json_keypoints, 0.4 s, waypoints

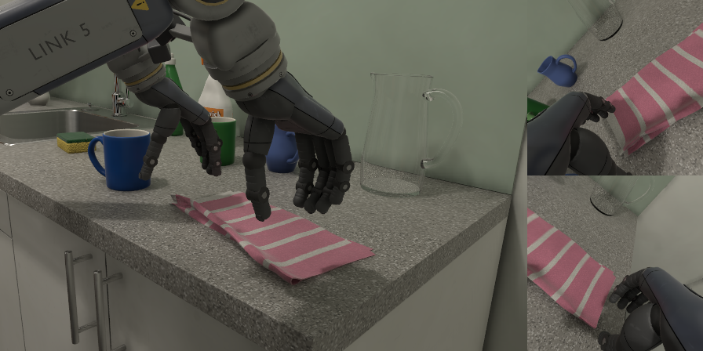R 485 -114 93, 0 0 -100, 99 -14 0, 40, tips 15 19 124, 21 74 125, 4 74 125, -13 75 122, -28 77 109. L 546 135 66, -7 2 -100, -98 18 8, 96, tips 15 10 124, 21 -104 125, 4 -104 126, -12 -105 122, -28 -103 103. Camera 134 -397 245, 72 64 -27, 67 -74 4
{"right": {"points": [484.1, -113.8, 213.4, 454.7, -109.9, 93.3, 514.5, -118.4, 93.5], "thumb": [14.8, 18.9, 124.3], "index": [21.2, 74.5, 125.1], "middle": [3.7, 74.1, 125.5], "ring": [-12.5, 74.6, 121.6], "little": [-27.7, 76.6, 109.4]}, "left": {"points": [555.0, 133.1, 185.9, 489.2, 145.1, 70.7, 603.0, 124.7, 61.8], "thumb": [14.7, 10.4, 123.6], "index": [21.4, -104.0, 124.6], "middle": [4.1, -104.1, 125.7], "ring": [-12.5, -104.8, 121.8], "little": [-28.2, -102.9, 103.1]}}

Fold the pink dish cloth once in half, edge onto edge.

{"right": {"points": [447.3, -159.0, 272.3, 416.7, -157.8, 152.4, 476.9, -159.5, 152.1], "thumb": [14.9, 18.2, 123.9], "index": [21.2, 74.6, 125.8], "middle": [3.7, 74.2, 125.5], "ring": [-12.5, 74.6, 121.5], "little": [-27.7, 77.4, 109.3]}, "left": {"points": [568.7, 113.2, 153.9, 488.5, 128.4, 48.6, 600.2, 108.5, 24.5], "thumb": [14.8, 10.5, 123.5], "index": [21.3, -104.1, 124.5], "ring": [-12.4, -105.1, 121.9], "little": [-28.1, -103.1, 103.1]}}
